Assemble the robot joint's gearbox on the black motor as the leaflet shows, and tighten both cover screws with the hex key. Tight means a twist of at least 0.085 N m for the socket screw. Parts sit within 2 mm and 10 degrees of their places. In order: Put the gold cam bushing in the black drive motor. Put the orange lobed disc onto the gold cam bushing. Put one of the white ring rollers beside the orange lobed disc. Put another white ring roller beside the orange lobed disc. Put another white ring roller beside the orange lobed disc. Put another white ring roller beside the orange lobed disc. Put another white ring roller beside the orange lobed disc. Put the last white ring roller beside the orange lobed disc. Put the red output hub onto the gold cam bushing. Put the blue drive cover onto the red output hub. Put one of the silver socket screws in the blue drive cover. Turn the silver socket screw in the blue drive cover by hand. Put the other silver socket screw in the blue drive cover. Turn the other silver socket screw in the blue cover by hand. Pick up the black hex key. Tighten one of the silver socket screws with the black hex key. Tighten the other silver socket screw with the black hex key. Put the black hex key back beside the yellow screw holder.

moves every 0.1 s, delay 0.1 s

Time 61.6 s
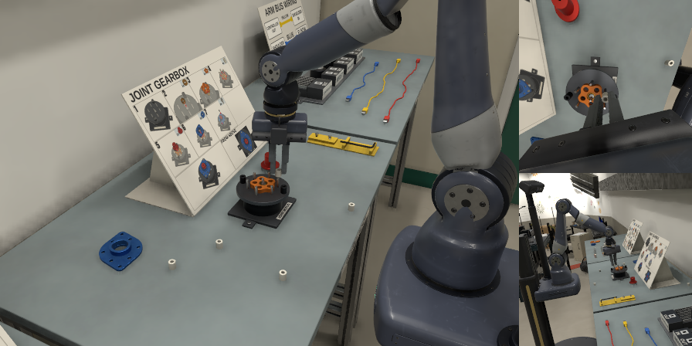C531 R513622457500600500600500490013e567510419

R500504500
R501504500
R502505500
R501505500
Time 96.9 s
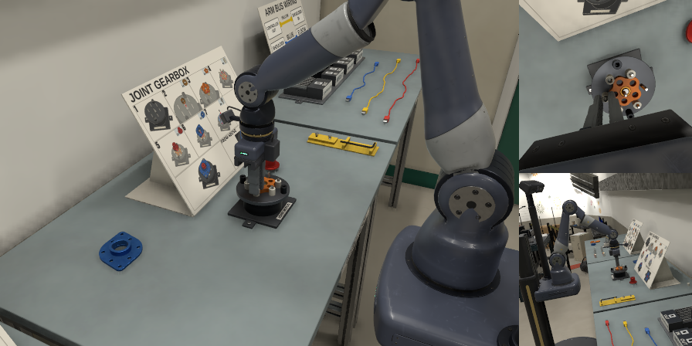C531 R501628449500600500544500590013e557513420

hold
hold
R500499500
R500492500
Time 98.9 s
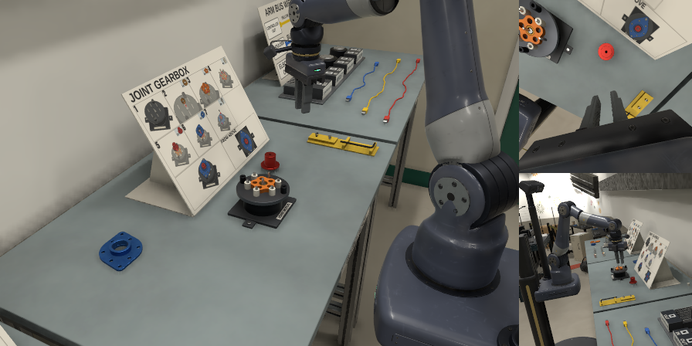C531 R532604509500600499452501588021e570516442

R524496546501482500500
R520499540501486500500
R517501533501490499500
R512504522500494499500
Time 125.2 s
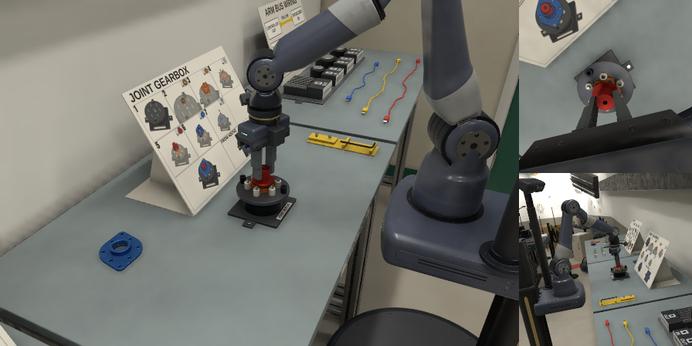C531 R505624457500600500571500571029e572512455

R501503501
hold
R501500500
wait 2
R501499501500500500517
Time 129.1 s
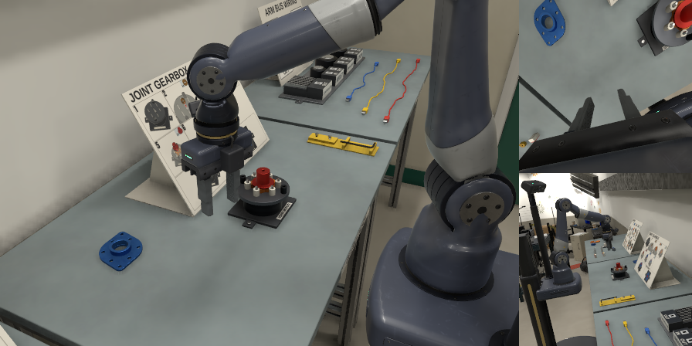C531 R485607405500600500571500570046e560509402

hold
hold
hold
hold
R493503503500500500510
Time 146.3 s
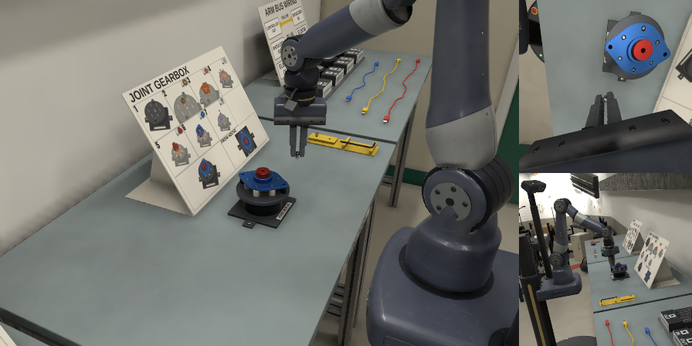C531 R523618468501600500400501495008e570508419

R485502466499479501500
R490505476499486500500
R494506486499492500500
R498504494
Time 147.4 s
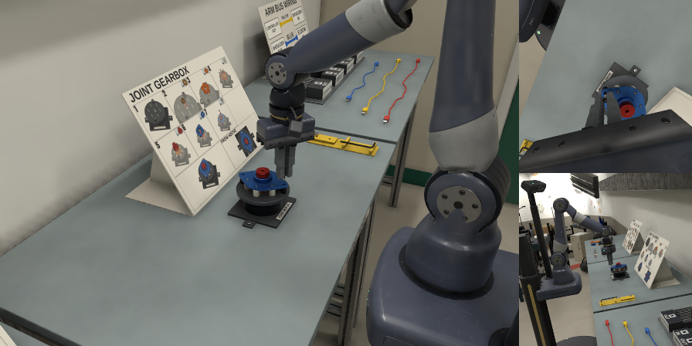C531 R516621451500600500409500458008e569508414

hold
hold
hold
R501501499
R501503498
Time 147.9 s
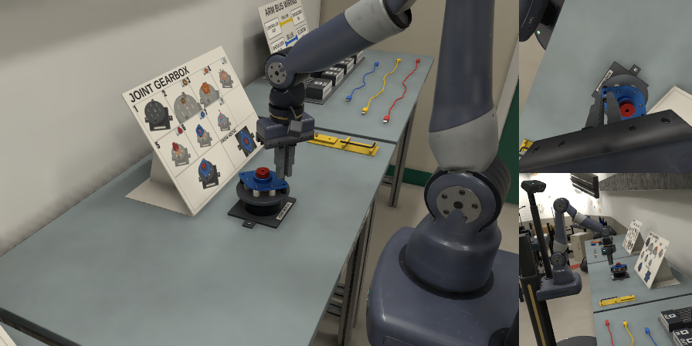C531 R516621452500600500409500458008e569508414

R501504499
R501504500
R501504500
R500504500
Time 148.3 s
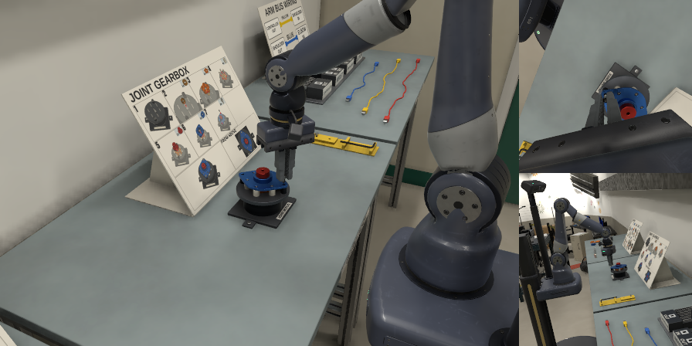C531 R516622451500600500409500458008e568508415

R500504500
R501504500
R501503500
hold
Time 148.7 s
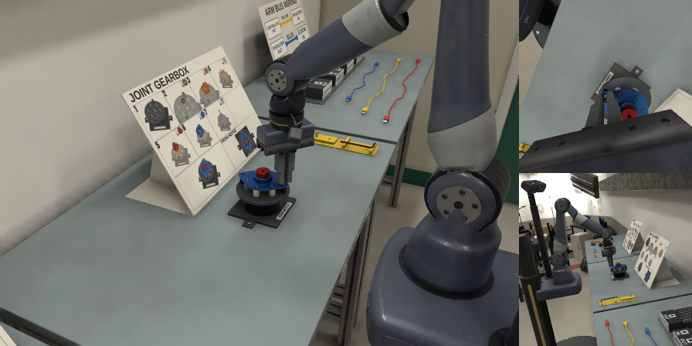C531 R516624451500600500409500458008e567508416

hold
hold
R500500500500523500500
R500500500500547500500
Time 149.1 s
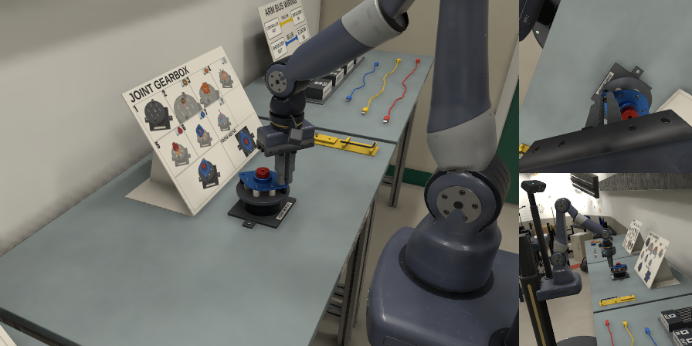C531 R516625451500600500407500462008e567508416

R500500500500556500500
R500499500500557500500
R500499500500556500500
R500499500500557500500
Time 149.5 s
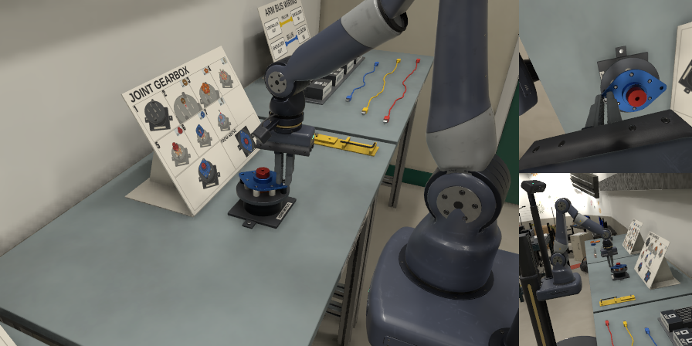C531 R516625451500600500410500544008e567508416

R501499500500556500500
R501499500500557501500
R501499500500557501500
R501499500500557500500
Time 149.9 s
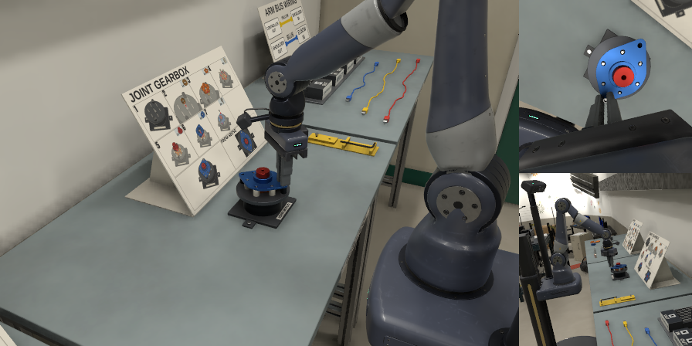C531 R516625451500600500484500599008e567508416

R501499500499557500500
R501499499499557500500
R501499499499556500500
R501499499499556500500
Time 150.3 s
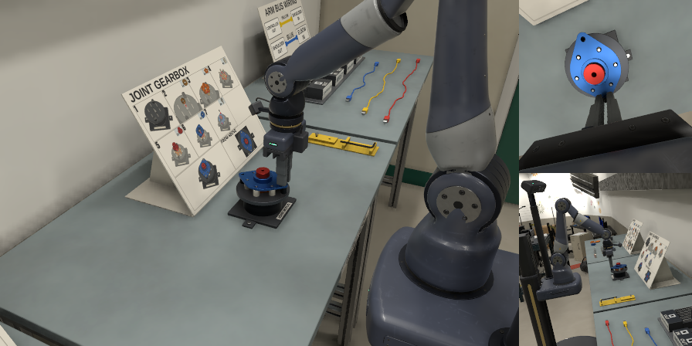C531 R516625452500600500564500576008e566508416

R501499499499557500500
R501499499500557500500
R501499498500556501500
R501499498500557501500
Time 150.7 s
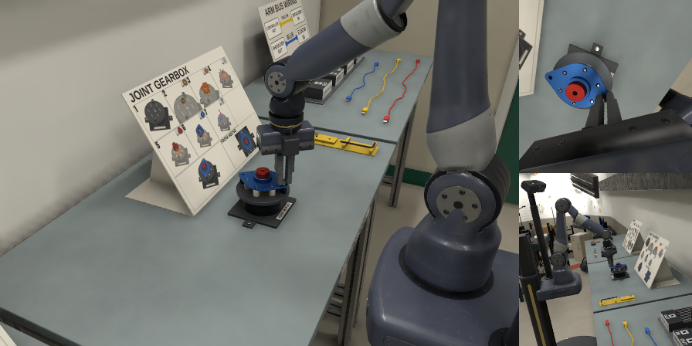C531 R516625452500600500599500513008e566508416

R501499498499558501500
R500499498499557501500
R500500498499557500500
R500500498499557500500
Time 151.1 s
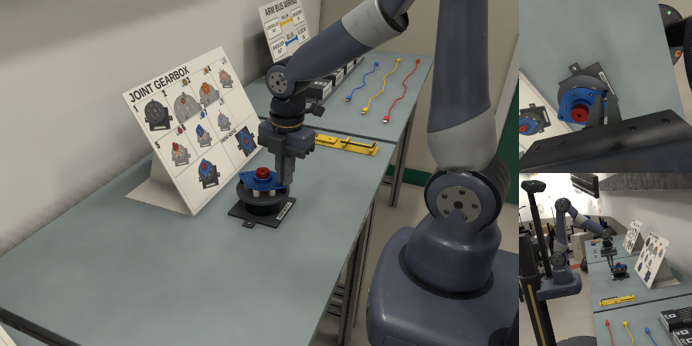C531 R516625452500600500574500433008e567508416

R500500498499556501500
R500500498500557501500
R499500499500556501500
R499500499499553500500
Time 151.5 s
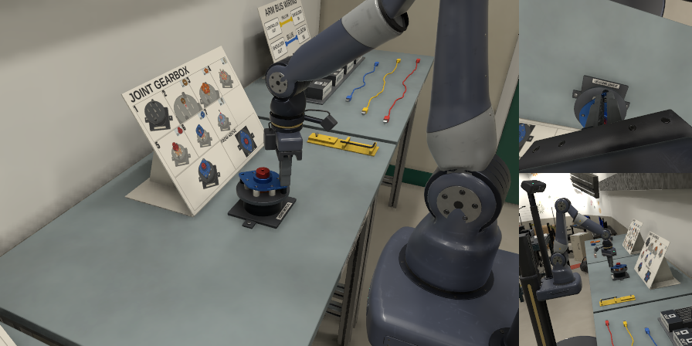C531 R516625451500600500487500401008e567508416

R499500499499532500500
R499499499500512501500
hold
hold
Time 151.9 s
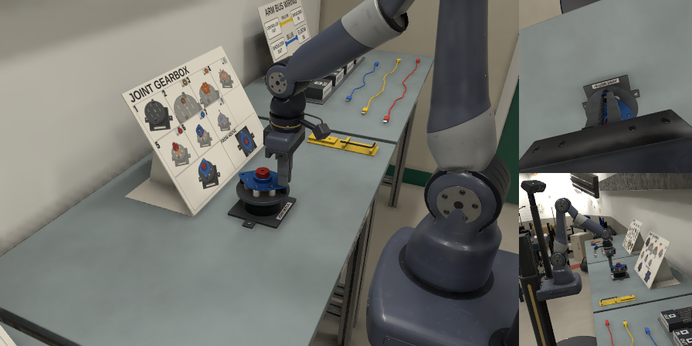C531 R516625451500600500458500409008e567508416

R500500500500500500500
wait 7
R500500500500500500510
R500500500500498500505
R500499499500492500500
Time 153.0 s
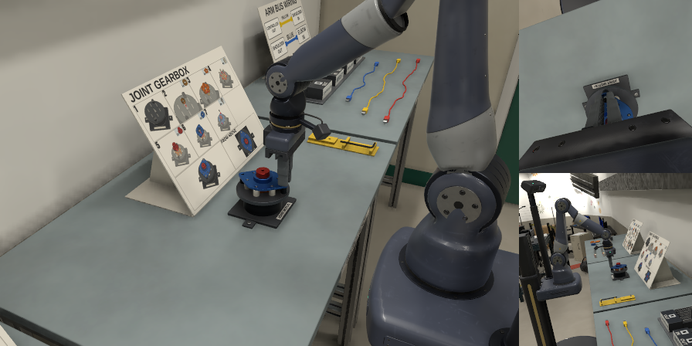C531 R516625451500600500458500409008e567508416

R500499499500474500500
R500500500500455500500
R500500501500447500500
R501499500500445500500
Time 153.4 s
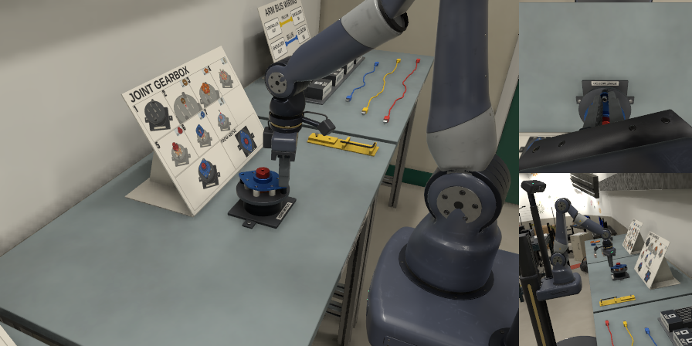C531 R516625451500600500495500400013e566508416

R501499500500445500500
R501500500500445500500
R500500500500445500500
R500499500500444500500
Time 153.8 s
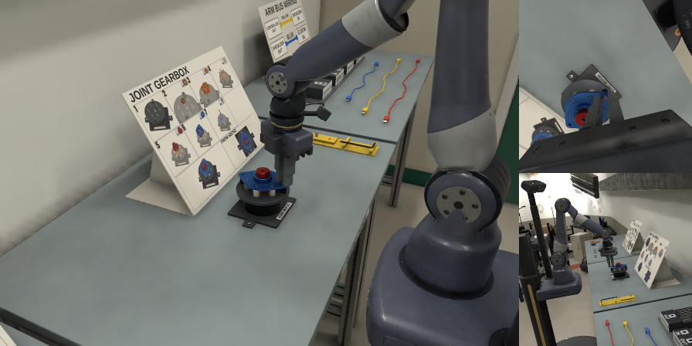C531 R516625451500600500570500429013e567508416

R500499500500445500500
R501499500500444500500
R501500500500445500500
R501500500500445499500
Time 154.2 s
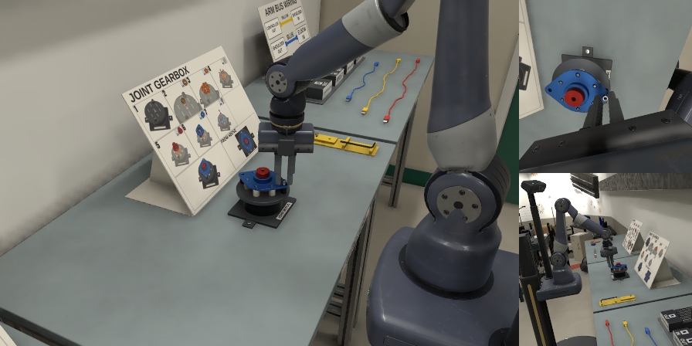C531 R516625451500600500600500506013e567508416

R500499500500444499500
R500499500500445500500
R501500500500444500500
R501500501500445500500
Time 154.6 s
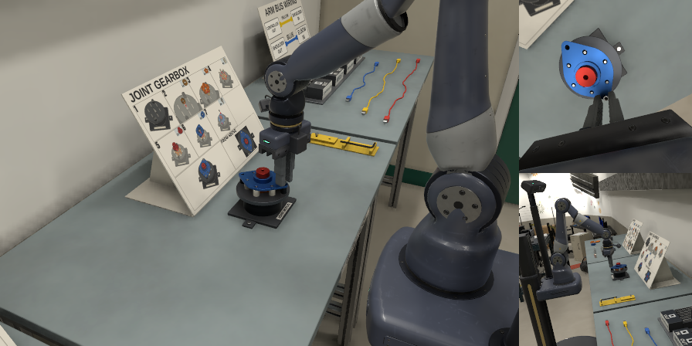C531 R516624451500600499554500584013e567508416

R500499501500445500500
R500499500500445500500
R501500500500444500500
R501500500500444500500
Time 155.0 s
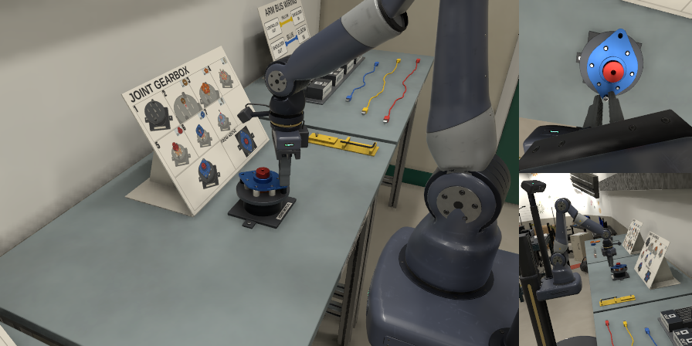C531 R516624451500600499473501596013e567508416

R500499500501445500500
R500499500501445500500
R501500500500444500500
R501500500500444500500
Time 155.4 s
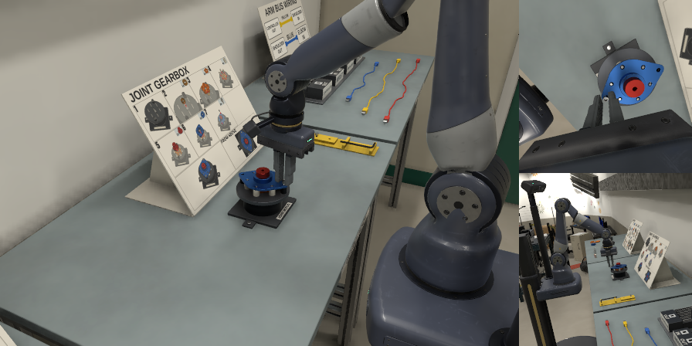C531 R516624451500600500410500544013e567508415

R500499500500445500500
R500499500500445500500
R501499500500444500500
R501500500500449500500
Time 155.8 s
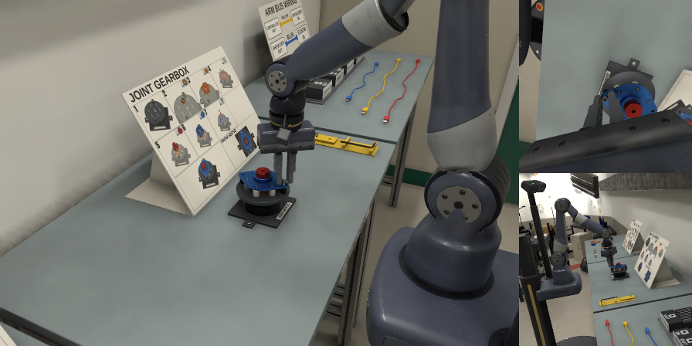C531 R516624451500600500407500463013e567508415

R500500500500468500500
R500500500500489500500
hold
hold
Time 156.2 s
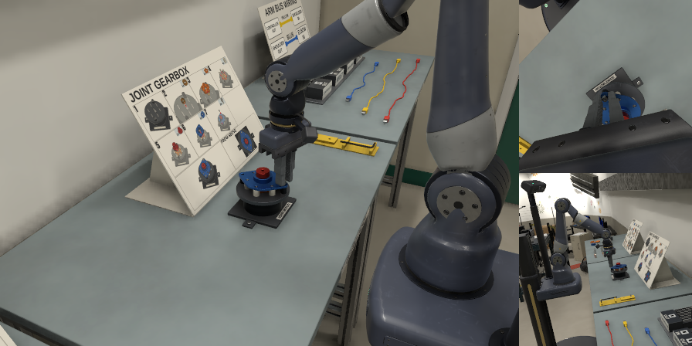C531 R516624451500600500428500430013e567508415

R501499500500502500493
R501499500500507500500
R500500500500525500500
R500500500500545500500
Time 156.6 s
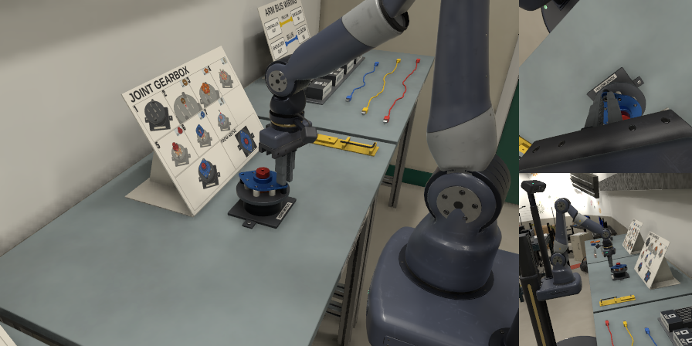C531 R516624451500600500425500434009e567508415

R500500500500554501500
R500500500500555501497
R500500500500555500497
R501500500499556500497
